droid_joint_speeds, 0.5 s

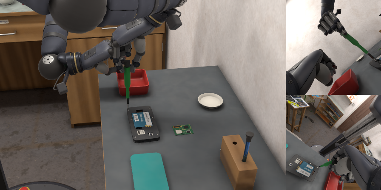R joints 63 14 -87 74 98 -103 -131, 410 -49 1022, -6 7 -100, -97 -22 4, 3, tips 16 34 124, 16 59 125, 6 45 63, -10 43 56, -22 42 50. L joints 15 18 -90 84 -79 -97 104, 405 64 962, 84 25 -49, -51 3 -86, 0, tips 21 -44 80, 18 -48 125, 6 -43 74, -10 -40 67, -22 -39 60. Torso joints 920. Base. Camera 509 -868 1489, -6 83 -56, 100 7 -1

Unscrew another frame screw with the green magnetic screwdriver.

[-0.17, 0.42, 0.23, 0.33, 0.17, 0.67, 1.05, 1.00, 0.000, 0.000, 0.000, 0.000, 0.000, 0.000, 0.000, 0.000, 0.000, 0.000, 0.000, 0.000, 0.000, 0.000, 0.000, 0.00, 0.00, 0.00, 0.00, 0.00, 0.00, 0.00, 1.00, 0.000, 0.000, 0.000, 0.000, 0.000, 0.000, 0.000, 0.000, 0.000, 0.000, 0.000, 0.000, 0.000, 0.000, 0.000, 0.001, 0.000, 0.000, 0.000]
